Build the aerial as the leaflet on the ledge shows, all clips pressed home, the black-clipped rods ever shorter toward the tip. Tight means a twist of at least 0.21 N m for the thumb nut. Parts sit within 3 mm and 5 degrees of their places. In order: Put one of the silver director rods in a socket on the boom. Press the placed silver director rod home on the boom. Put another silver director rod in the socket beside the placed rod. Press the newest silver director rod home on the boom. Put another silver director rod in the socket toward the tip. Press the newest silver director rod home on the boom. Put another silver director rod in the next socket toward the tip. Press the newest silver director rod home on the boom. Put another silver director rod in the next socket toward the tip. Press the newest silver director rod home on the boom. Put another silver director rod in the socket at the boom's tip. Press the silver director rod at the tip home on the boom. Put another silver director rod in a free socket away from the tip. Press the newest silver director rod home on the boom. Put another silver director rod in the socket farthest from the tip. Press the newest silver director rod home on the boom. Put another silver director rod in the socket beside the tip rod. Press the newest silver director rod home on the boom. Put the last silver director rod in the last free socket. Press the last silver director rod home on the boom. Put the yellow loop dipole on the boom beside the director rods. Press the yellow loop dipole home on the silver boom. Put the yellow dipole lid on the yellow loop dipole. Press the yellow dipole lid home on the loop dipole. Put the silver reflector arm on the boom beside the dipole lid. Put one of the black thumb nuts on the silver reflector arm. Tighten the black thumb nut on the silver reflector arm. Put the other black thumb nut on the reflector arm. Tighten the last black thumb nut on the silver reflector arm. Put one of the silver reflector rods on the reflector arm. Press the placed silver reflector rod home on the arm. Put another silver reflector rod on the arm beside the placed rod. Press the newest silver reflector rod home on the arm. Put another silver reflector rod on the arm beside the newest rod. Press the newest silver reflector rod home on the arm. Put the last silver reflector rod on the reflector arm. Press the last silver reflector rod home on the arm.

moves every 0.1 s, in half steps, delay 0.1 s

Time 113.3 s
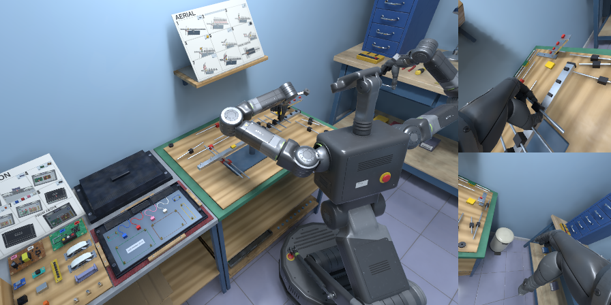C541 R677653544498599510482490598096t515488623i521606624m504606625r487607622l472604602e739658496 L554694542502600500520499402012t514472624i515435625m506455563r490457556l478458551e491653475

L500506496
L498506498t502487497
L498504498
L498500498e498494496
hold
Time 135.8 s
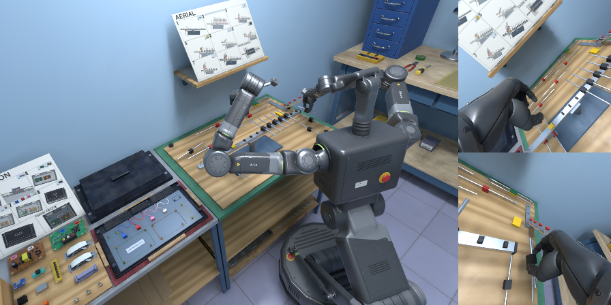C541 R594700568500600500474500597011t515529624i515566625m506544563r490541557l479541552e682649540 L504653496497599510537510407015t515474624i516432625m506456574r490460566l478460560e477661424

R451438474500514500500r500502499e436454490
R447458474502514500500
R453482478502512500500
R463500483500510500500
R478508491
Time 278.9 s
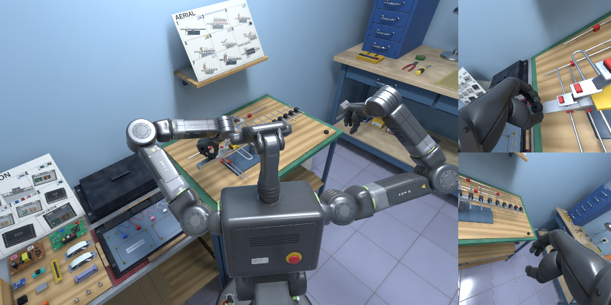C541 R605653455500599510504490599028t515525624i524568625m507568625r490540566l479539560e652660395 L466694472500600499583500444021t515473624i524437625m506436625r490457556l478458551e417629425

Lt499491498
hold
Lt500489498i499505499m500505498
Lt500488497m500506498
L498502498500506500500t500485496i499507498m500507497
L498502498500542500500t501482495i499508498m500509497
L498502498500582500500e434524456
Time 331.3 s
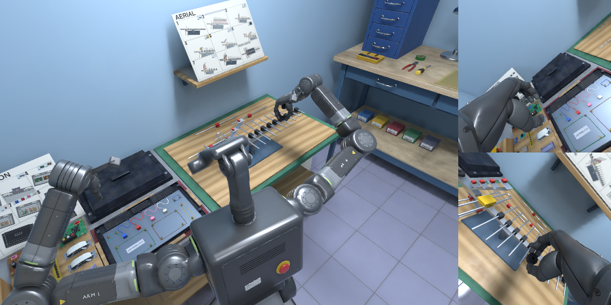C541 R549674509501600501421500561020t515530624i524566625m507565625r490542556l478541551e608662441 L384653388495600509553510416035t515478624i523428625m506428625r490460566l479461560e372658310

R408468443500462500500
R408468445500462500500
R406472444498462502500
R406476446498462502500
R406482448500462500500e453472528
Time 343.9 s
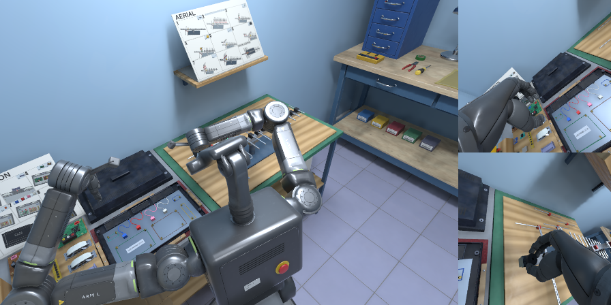C541 R455694463500600499504501600020t516529624i524564625m506563625r490541557l479540552e531639459 L384653388495600508553510416035t515478624i523428625m506428625r490460566l479461560e372658311

R504496498502530500500
Rr500502499
hold
Rt501513496i499493498m500495498
R504496500500504500500t500505499i500497499m500498499r500499500e496496496
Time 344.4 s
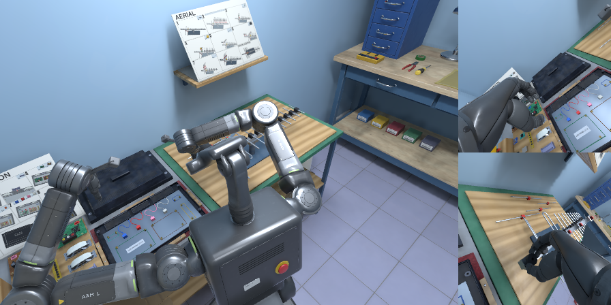C541 R455694463500600500536500593020t516529624i524564625m506564625r490543556l478541551e523636455 L384653388495600508553510416035t515478624i523428625m506428625r490460566l479461560e372658311

R504496500500502500500t500499500i500501500m500501500e496496496
R504496500500464500500t500499500m500501500e528496507
R504498500498418500500t500499500i499502500m500502500
R504498500498392500500t500498500i500502500m500502500e593512528
R502498500500386500500t499496500i500504500m500504500
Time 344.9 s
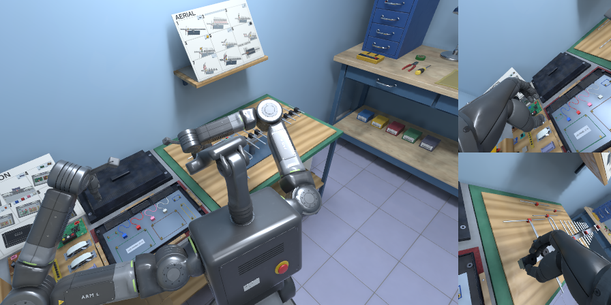C541 R455693463500600500511500599024t516527624i524566625m506566625r490542556l478541551e529635456 L383653388495600509553510416035t515478624i523428625m506428625r490460566l479461560e372658311

R502498498500384502500
R502500498500386502500t499498500r500499502l500499501e593550525
R502498498500392502500m500501500r500499506l501498505
R502498498500398502500m500501500r500499505
R502498500500404502500l500499503
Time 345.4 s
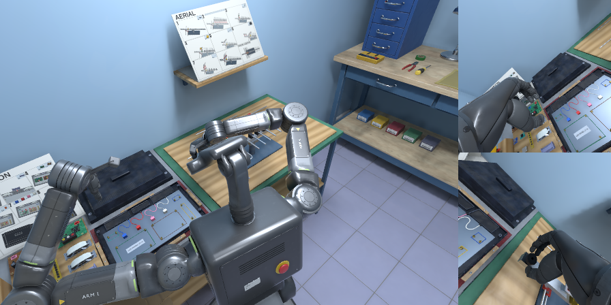C541 R455693463501600500421501561031t515523624i524570625m506570625r490541559l478540553e553645463 L384653388495600509553510416035t515478624i523428625m506428625r490460566l479461560e372658311

R500498502500406500500r500500502l500500502
R500498500500406500500t500503500i500497500m500497500r500500505l500500504e487572519
R502498500500400500500t500509500i500495500m500492500e463586519
R504500500500400500500t500505500i500495500m500495500
R502498498500426502500t500505500i500495500m500495500
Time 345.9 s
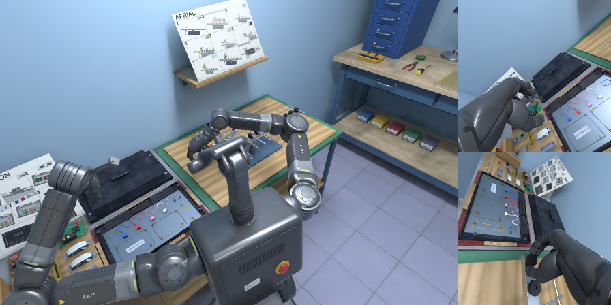C541 R455693463501600500402501479025t515526624i524567625m506567625r490540566l478539559e553663467 L384653388495600508553510416035t515478624i523428625m506428625r490460566l479461560e372659311

Rt500502499i500498499m500499499
R504498498500526500500t500510498i499496499m500497499r500500498l501500498
R504498500500574500500t501517495i499494498m500494498r500500497
R504498500500596500500t502519494i499493498m499493497r500500497l501500497e548460492
R504498498500598502500i499491498m499491497r500500497
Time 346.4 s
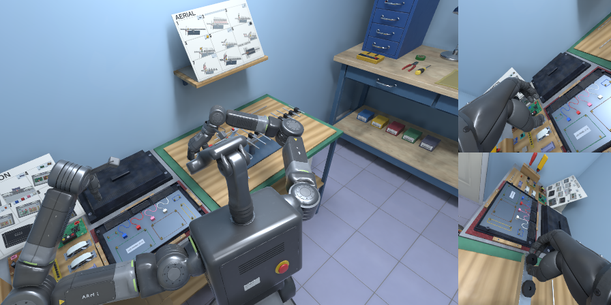C541 R455693463500600500404500471021t514529624i524565625m507565625r490540565l479539559e552665468 L384653388495600509553510416035t515478624i523428625m506428625r490460566l479461560e372659310

R502498498500596502500r500500497l500500497
R502496500500598500500r500500497
R502496500500602500500i498491497r500500497l500500498
R502498500500608500500t502516495r500500497l500501498e444444488
R502498498500614502500
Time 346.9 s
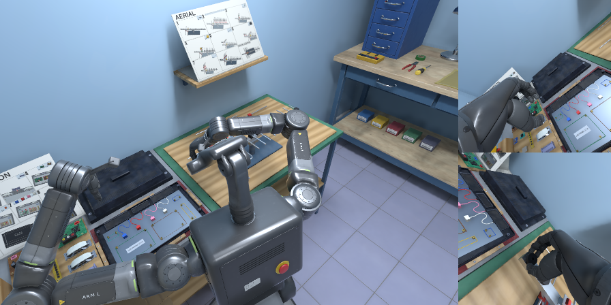C541 R455694463500600500423500564020t515530624i524565625m506564625r490540560l479539554e550650465 L383653388495600508553510416035t515478624i523428625m506428625r490460566l479461560e372658310

R502496498500614502500t502517495r500501498l500501498e409442475
R502498500500616500500e399450470
R502498500498616500500e400440456
R504496500500608500500t501513496i499493498m500494497r500501499l500501499e410446451
R504496500502572500500t500505499i500498499m500498499r499500500l500501500
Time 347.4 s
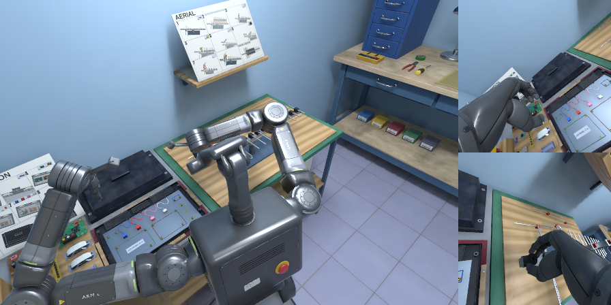C541 R455694463500600499506501600020t515529624i524564625m506564625r490541557l478541552e530639458 L383653388495600508553510416035t515478624i523428625m506428625r490460566l479461560e372658311

R504496500500528500500t500499500i500501500m500501500r500500501l500500501e475478479
R504498500498466500500i500502500m500501500l500499501e528476495
R504498500500414500500t501499500i500502500m500502500
R504498498500388500500t500499500i500503500m500503500
R504498498500384500500t500496500i500504500m500504500
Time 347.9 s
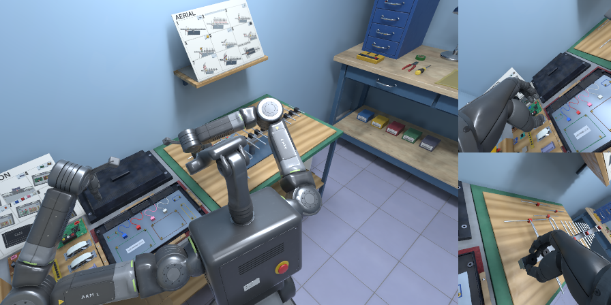C541 R455693463500600500509500600024t516527624i525566625m506565625r490541558l478541553e530633455 L384653388495600509553510416035t515478624i523428625m506428625r490460566l479461560e372658311

R502498500500384502500
R502498500500386502500m500503500r500500502l501499502
R502498498500392502500i499500500l501499504
R502498498500398502500t499500500i499500500r500499506e553554518
R502496500500404502500l500500503
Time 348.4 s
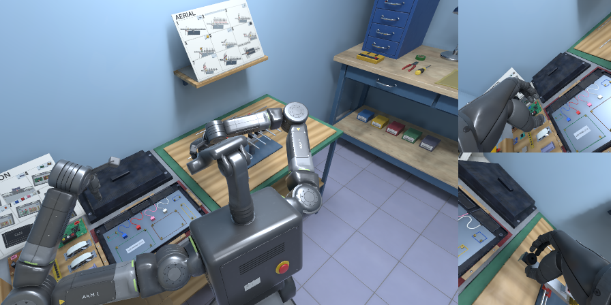C541 R455694463501600500420501560032t516523624i524570625m506570625r491541560l479540555e553645463 L384653388495600508553510416035t515478624i523428625m506428625r490460566l479461560e372658311

R500496502500406502500r499499504
R502498500500406502500t500504500i500497500m500497500r499500503l500500503e483590523
R502498500500400500500t500505500i500492500m500491500e459596522
R504502500500400500500t500505500i500493500m500495500
R502498500500428502500t500505500m500495500
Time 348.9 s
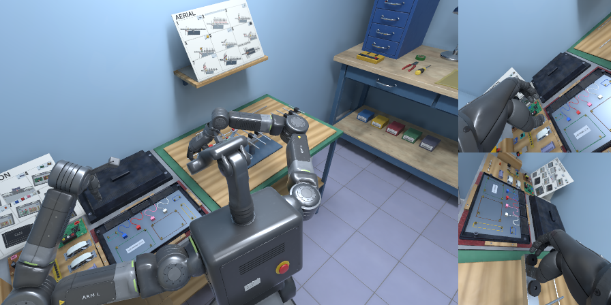C541 R455694463501600500403501477026t515526624i524567625m506567625r490540566l478539559e553664468 L384653388495600508553510416035t515478624i523428625m506428625r490460566l479461560e372659310

R504498498500472500500t500503499i500499499m500498499
R504498498502532500500t500510497i499496498m500496498r500500498l501500498
R504498500502578500500t501516495i499493498m500493497r500500497
R504498500500598502500t502517495i499492498m500492497l501500497
R504496500500598502500m500491496r500500497
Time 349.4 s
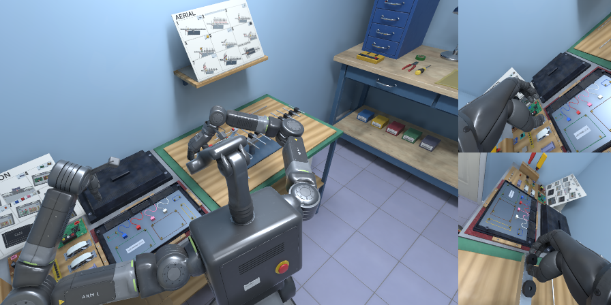C541 R455694463501600500404501473021t515529624i524564625m506565625r490540565l479540558e552665468 L384653388495600509553510416035t515478624i523428625m506428625r490460566l479461560e372658310

R502496498500596500500r500500497l501500498e510450492
R502496498500598500500r500500497l500500498e490436488
R502498498500602500500r500500497l500500498
R504496498500608500500e441436486
R502498500500612500500r500501497l500501498
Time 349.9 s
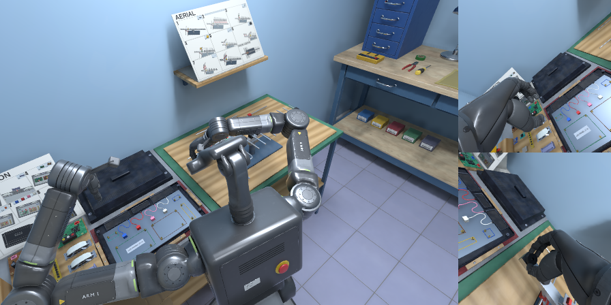C541 R455694463500600500419501558020t515529624i524564625m506565625r490540561l479540555e553652465 L384653388495600509553510416035t515478624i523428625m506428625r490460566l479461560e372658311

R502498500500616500500
R504496500500616500500e399462474
R504498500500616500500m500491497r500501498l500501498e396444456
R504496500502604500500e410438447
R504496498502564500500
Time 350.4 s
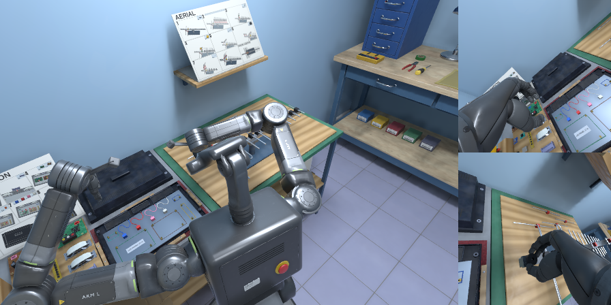C541 R455694463500600499509501600020t515529624i524564625m506564625r490541557l478541552e530639459 L383653388495600508553510416035t515478624i523428625m506428625r490460566l479461560e372658311

Rr500502499
hold
hold
R504496500500504500500t501511497i499495499m499494498
R504496500500500500500t500503499i500498499m500498499
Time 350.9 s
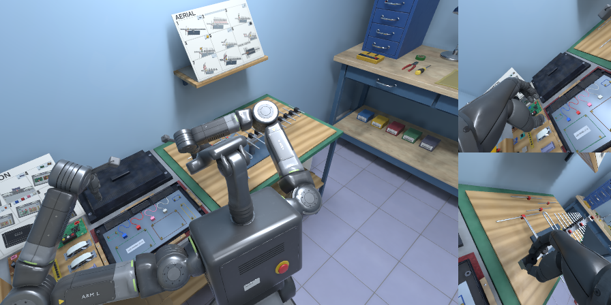C541 R455694463500600500536500593020t516529624i524564625m507564625r490543556l478542551e523635454 L384653388495600508553510416035t515478624i523428625m506428625r490460566l479461560e372658311

R504498500500460500500t500499500i500501500m500501500r500499500e528496507
R504498500500414500500t500499500i500502500m500502500
R504498500500390500500t500499500i500502500m500502500
R502498498500386500500t499498500i500502500m500503500e599528530
R502498498500382500500t499497500i500503500m500504500
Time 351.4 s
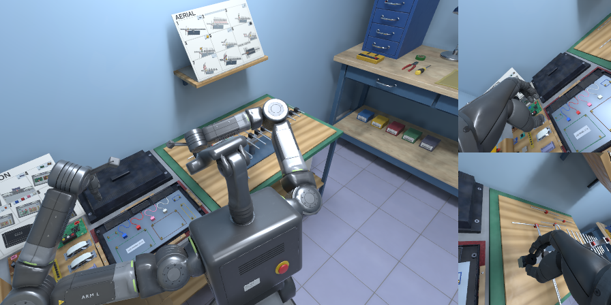C541 R455694463500600500489500599025t516526624i525566625m506566625r490542556l478542551e535636458 L384653388495600509553510416035t515478624i523428625m506428625r490460566l479461560e372658311

R500496498500384502500m500503500e591548523
R502498498498392502500r500499504l500499504
R502498500500400502500i499501500l500499503
R502498500500404502500r500499507l501498506
R500498500500406502500l501500503
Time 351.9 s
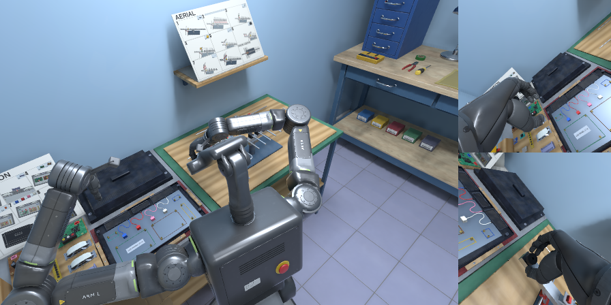C541 R455694463501600500410501544031t515524624i524569625m507570625r490541559l478541554e555648464 L384653388495600509553510416035t515478624i523428625m506428625r490460566l479461560e372659311

R500496500500406502500t500503500i500497500m500497500r500499505l501499505e487574519
R502498500500402500500t500509500i500496500m500495500e459586520
R504500500500400500500t500504500i500496500m500495500
R502498500500430502500t500501500i500495500m500495500
R502498498500472502500i500499500m500499500
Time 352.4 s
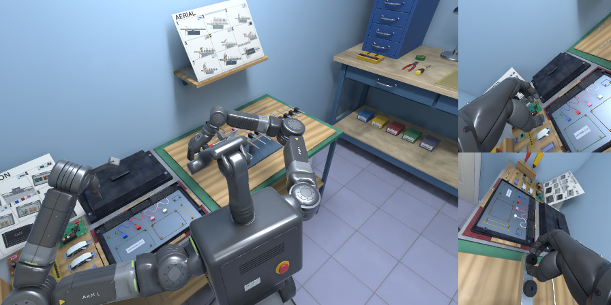C541 R455694463500600500408500460023t515528624i524566625m507566625r490540566l479539560e550666468 L384653388495600508553510416035t515478624i523428625m506428625r490460566l479461560e372659311

R504498498500530500500t500508498i499498499m500498499r500500499l500500499
R506498498500578498500t501516496i499496499m500496498r500500497l500500497e548468494
R504496498500598500500t502518495i499493498m499493497l501500497
R502496498500598502500t502514496r500500497
R502498498500598502500t503514496i499491498m500492497r500500497l501501497
